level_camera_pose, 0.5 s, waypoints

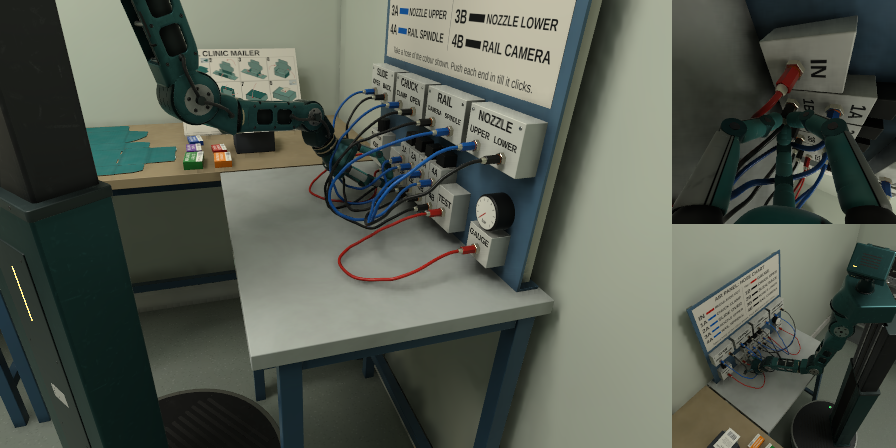R 124 389 991, 89 44 -10, 30 -75 -58, 6, tips 0 -11 152, 11 6 152, -8 5 153. Base. Camera 444, 1 46 89, 100 -2 0
R531597498589544490530425442006t500500500i500500500m500500500 B500500500

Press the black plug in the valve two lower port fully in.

R531598498589544490531425442022t500524486i473484480m528484476
